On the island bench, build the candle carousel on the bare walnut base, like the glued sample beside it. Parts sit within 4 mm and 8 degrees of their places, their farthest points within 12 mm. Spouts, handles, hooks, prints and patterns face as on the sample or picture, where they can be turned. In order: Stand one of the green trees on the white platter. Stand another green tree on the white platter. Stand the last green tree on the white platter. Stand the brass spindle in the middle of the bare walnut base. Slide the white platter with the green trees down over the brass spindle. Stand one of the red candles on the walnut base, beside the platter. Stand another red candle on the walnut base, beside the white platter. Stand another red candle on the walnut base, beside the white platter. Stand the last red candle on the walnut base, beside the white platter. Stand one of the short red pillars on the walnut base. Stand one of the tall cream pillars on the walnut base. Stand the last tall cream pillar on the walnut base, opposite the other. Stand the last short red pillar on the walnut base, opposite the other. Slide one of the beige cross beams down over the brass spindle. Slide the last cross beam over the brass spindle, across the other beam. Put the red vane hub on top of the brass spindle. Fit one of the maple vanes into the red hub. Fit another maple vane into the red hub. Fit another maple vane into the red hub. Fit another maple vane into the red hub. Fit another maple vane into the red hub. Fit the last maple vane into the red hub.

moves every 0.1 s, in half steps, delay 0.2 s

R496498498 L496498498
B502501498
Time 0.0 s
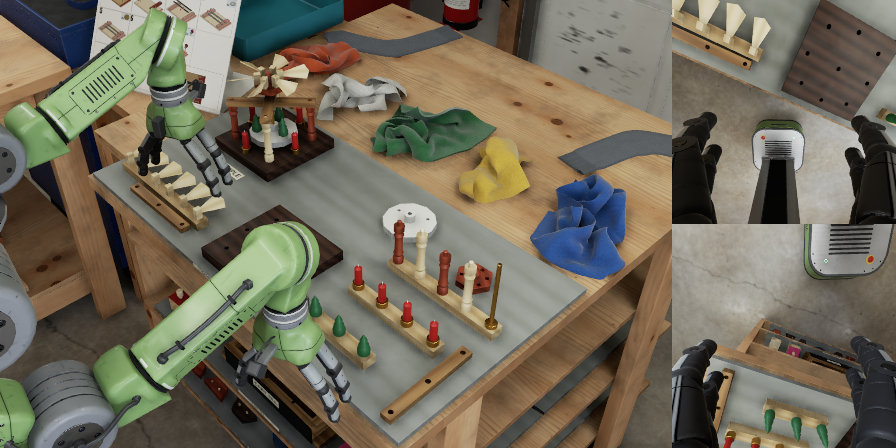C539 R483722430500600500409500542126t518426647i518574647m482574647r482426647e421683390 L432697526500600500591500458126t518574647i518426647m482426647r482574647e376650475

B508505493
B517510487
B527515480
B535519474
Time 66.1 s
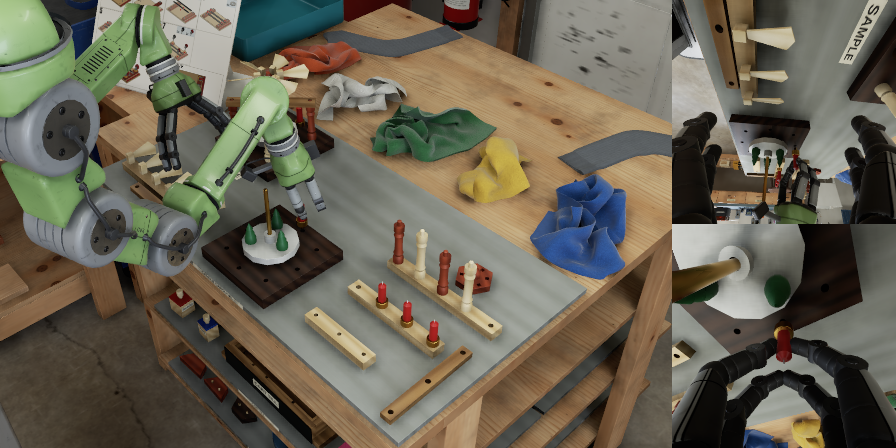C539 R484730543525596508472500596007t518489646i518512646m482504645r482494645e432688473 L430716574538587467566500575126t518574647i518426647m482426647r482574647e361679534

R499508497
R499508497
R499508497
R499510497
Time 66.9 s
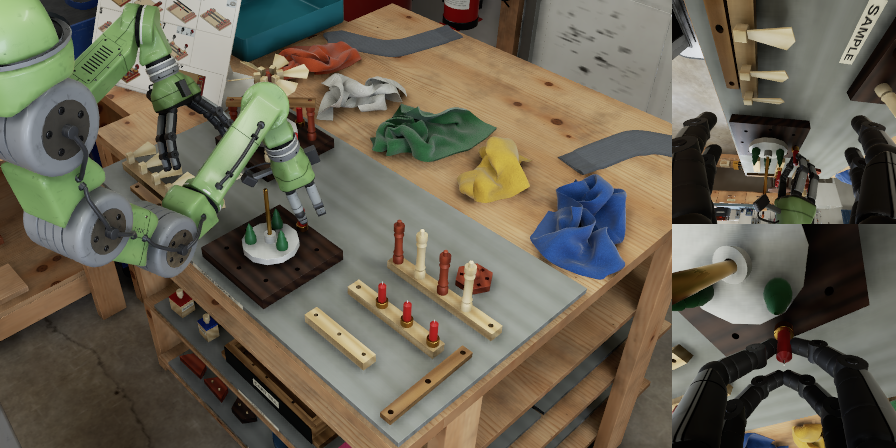C539 R484733543525596507472500596007t518489646i518512646m482504645r482494645e431688472 L430716574538587467566500575126t518574647i518426647m482426647r482574647e361679534

R499514497
R499516497
hold
R499516497
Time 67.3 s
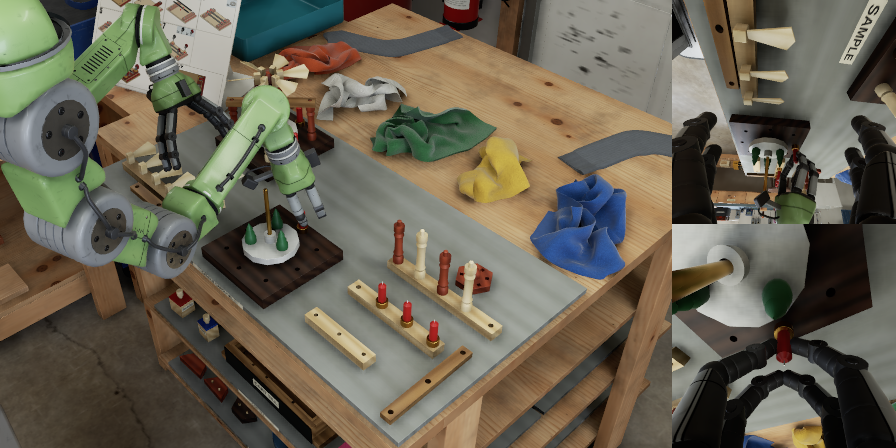C539 R484734543525596507472500596007t518489646i518512646m482504645r482494645e431689472 L430716574538587467566500575126t518574647i518426647m482426647r482574647e362679534

R499516497
hold
hold
R499506497t500513494i500481491m500482490r500518490
R499500497t500501500i500499500m500499500r500501500
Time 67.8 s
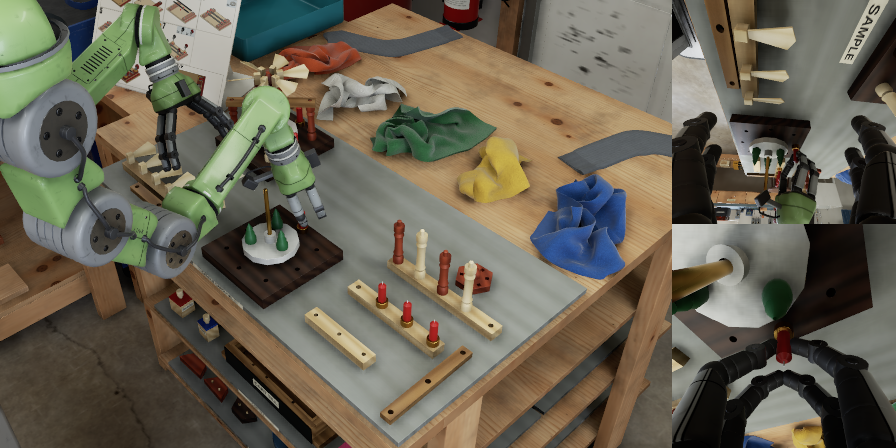C539 R484734543525596507472500596007t518489646i518512645m482504645r482494645e431689472 L430716574538587467566500575126t518574647i518426647m482426647r482574647e362679534

R499500497t500499500i500501500m500501500r500499500
R499498497t500499500i500501500m500501500r500499500
R499494497t500499499i500501499m500501499r500499499
R499486497t500498499i500502499m500502499r500498499
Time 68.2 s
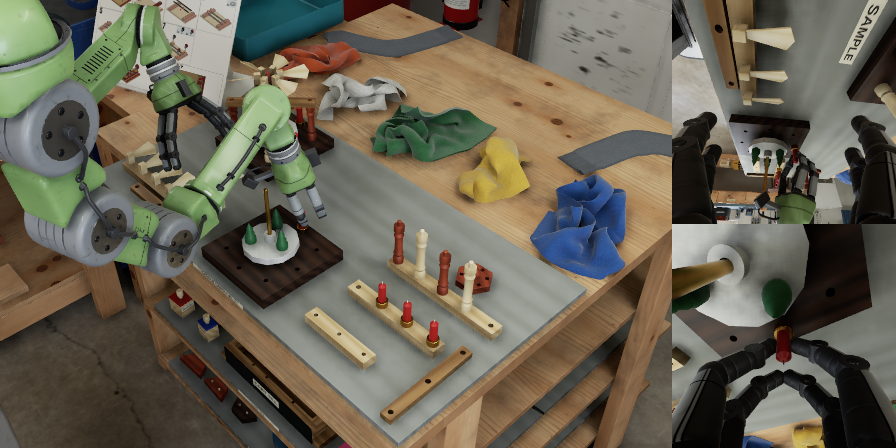C539 R484734543525597507472500596011t518487646i518514646m482506646r482492646e431689472 L430717574538587467566500575126t518574647i518426647m482426647r482574647e362679534

R498470499t500491500i500509500m500512500r500488500
R500454496t500490501i500510501m500514501r500488501
R507446484501508498500t500494501i500507501r500489501
R518452469502516496500t500499501i500501501
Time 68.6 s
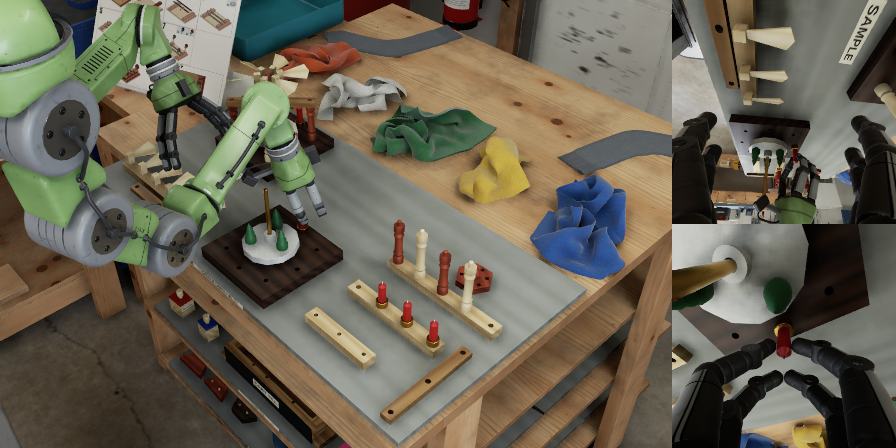C539 R484732543525597507472500596017t518484646i518516645m482509646r482490645e431688473 L430716574538587467566500575126t518574647i518426647m482426647r482574647e361679534

R535464445502526495500m500503500
R550472426501536494500t500501500
R558482412499540493500
R561490407500542491500
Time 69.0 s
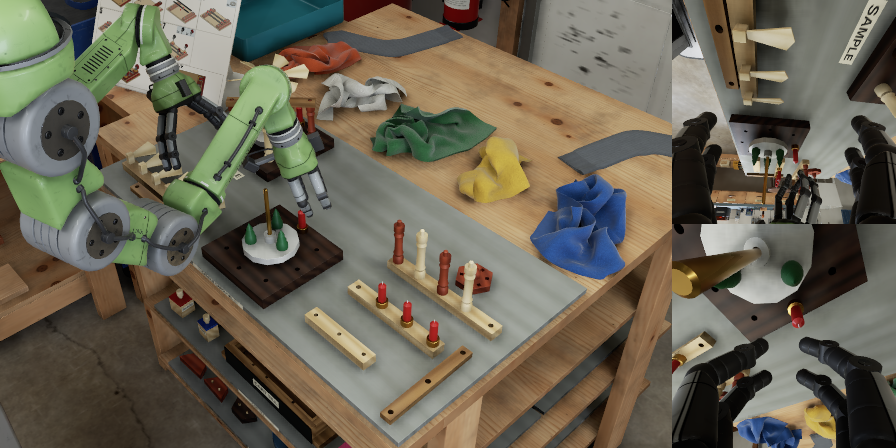C539 R488722537528596506482499598028t518478647i518522647m482520647r482479646e432687471 L430716574538587467566500575126t518574647i518426647m482426647r482574647e361679534

R563496406500542491500
R561500407497542492500
R560504408497542492500
R559510410497542492500
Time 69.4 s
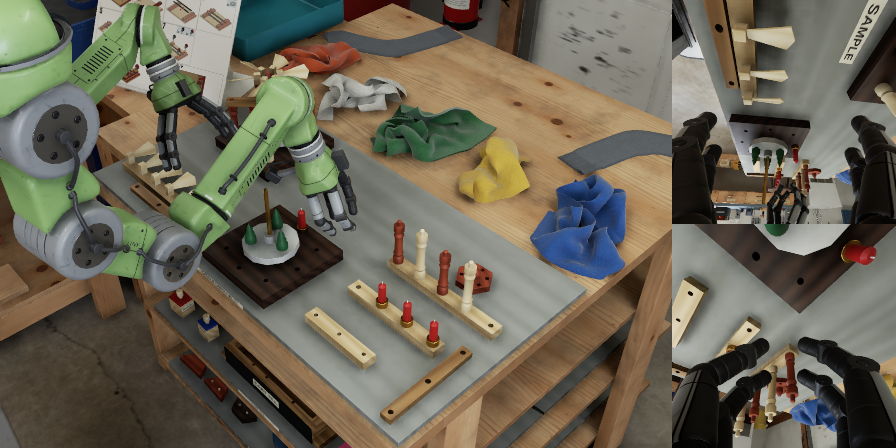C539 R501719518534594497511499599027t518479647i518522647m482521647r482479646e434688465 L430716574538587467566500575126t518574647i518426647m482426647r482574647e361679534

R555516419495540491500
R548522430495538491500
R534532447496532494500
R522540466498522495500
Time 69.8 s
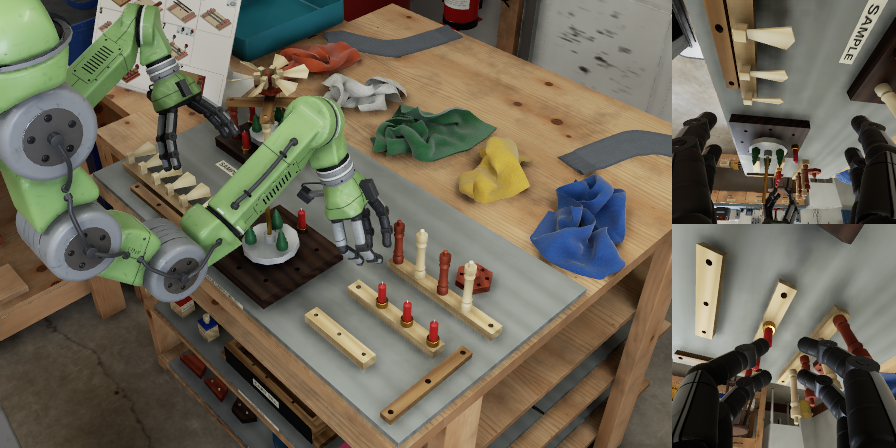C539 R514721500536592485540500592027t518479647i518522647m482521647r482479646e437689461 L430716574538587467566500575126t518574647i518426647m482426647r482574647e361679534

R510540482
R501536494
R498528499500500500500
R498524499
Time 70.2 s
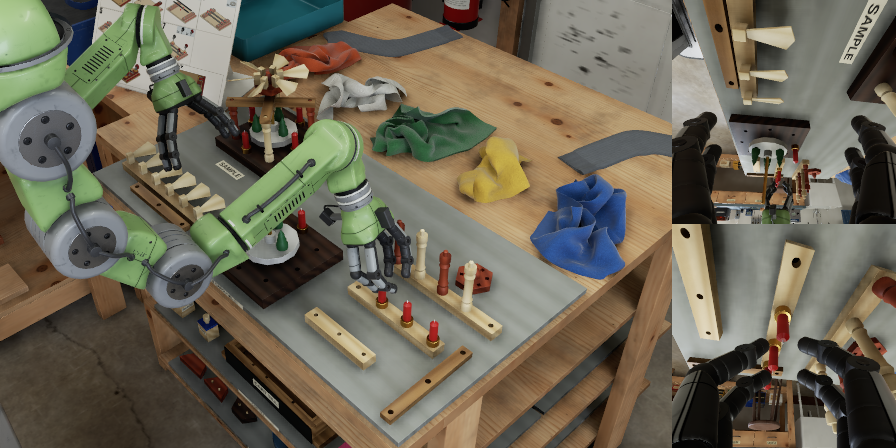C539 R520729492535591477554500584027t518479647i518522647m482521647r482479646e438691460 L430716574538587467566500575126t518574647i518426647m482426647r482574647e361679534

R498516499
R498512499
hold
R498500499
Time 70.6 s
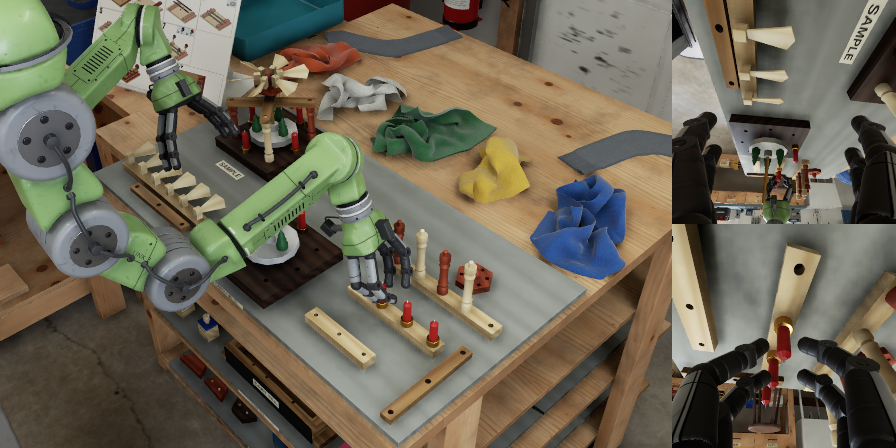C539 R520735492535591477555500584027t518479647i518522647m482521647r482479646e437692460 L430716574538587467566500575126t518574647i518426647m482426647r482574647e361679534

hold
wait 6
Rt500505500i500495500m500495500r500504500
hold
Rt500505500i500495500m500495500r500504500
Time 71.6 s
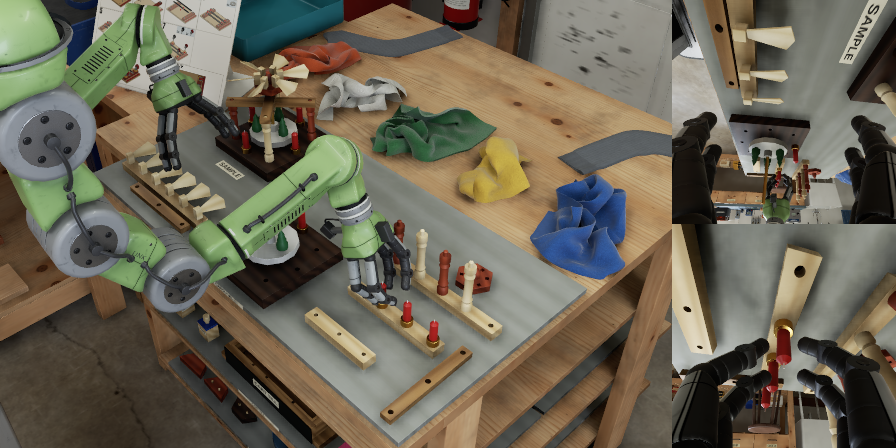C539 R520735492535591477554500584027t518479647i518522647m482521647r482479646e437692460 L430716574538587467566500575126t518574647i518426647m482426647r482574647e361679534

Rt500505500i500495500m500495500r500504500
Rt500505500i500495500m500495500r500504500
Rt500505500i500495500m500495500r500504500
Rt500503500i500494500m500495500r500504500
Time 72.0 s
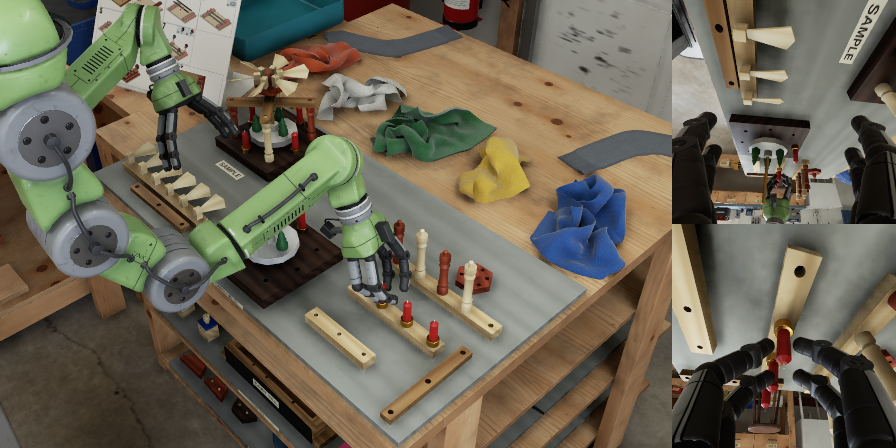C539 R520735492535591477554500584016t518484647i518516647m482516647r482483646e437692460 L430716574538587467566500575126t518574647i518426647m482426647r482574647e361679534

Rt500500499i500499500m500495500r500504501
Rt500499499i500500499m500495500r500504500
R498500499m500495500r500505500
Rm500495500r500506500
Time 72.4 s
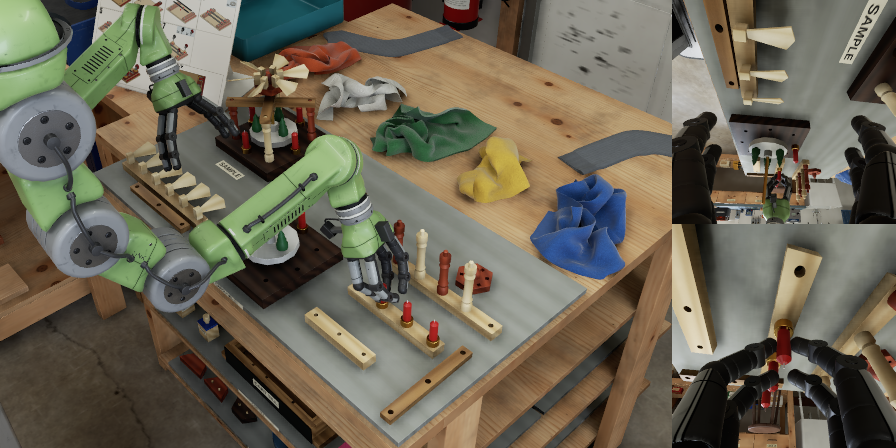C539 R520735492535591477554500584011t518487647i518514648m482510647r482487647e437692460 L430716574538587467566500575126t518574647i518426647m482426647r482574647e361679534

Rr500505500
Ri500498499m500499499r500501499
R498498499t500510496i500484494m500485492r500514492
Rt500520491i500471485m500472482r500527483
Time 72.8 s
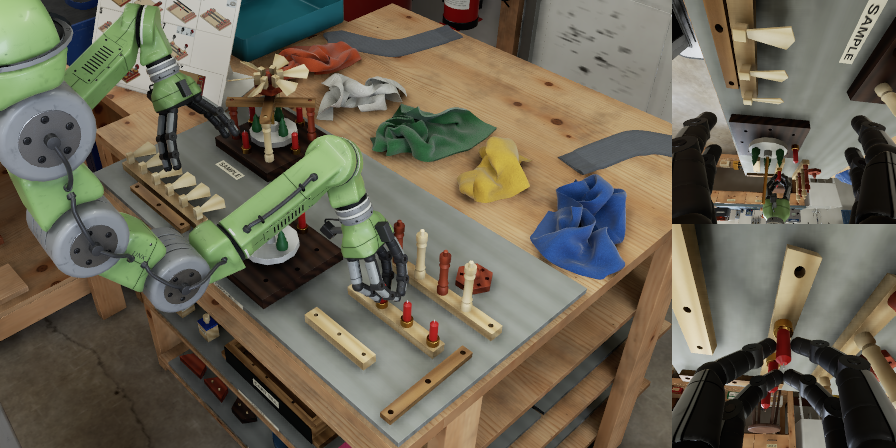C539 R520735492535591477554500584013t518486646i518514647m482506647r482492647e437692460 L430716574538587467566500575126t518574647i518426647m482426647r482574647e361679534

Rt500526486i500464478m500465475r500535476
R498496499r500534477
R498490499m500466476
R498482499
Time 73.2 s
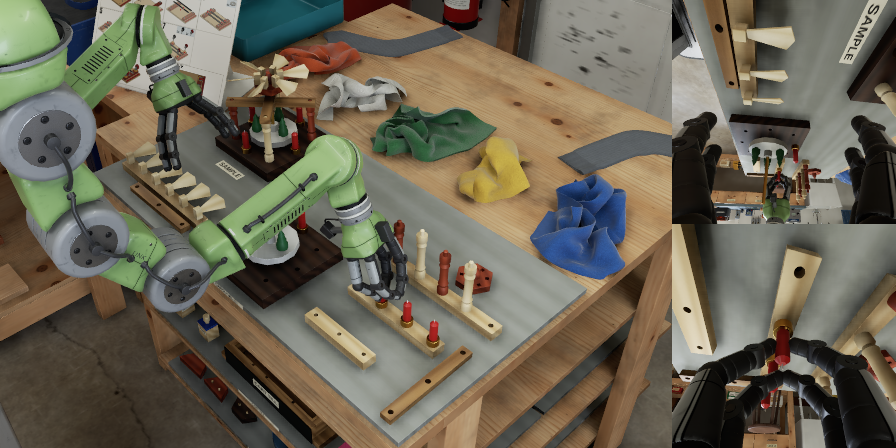C539 R520735492535591477554500584007t518488646i518511646m482504645r482494645e437692460 L430716574538587467566500575126t518574647i518426647m482426647r482574647e361679534

R498478499
R499470506
R503456523
R501446548
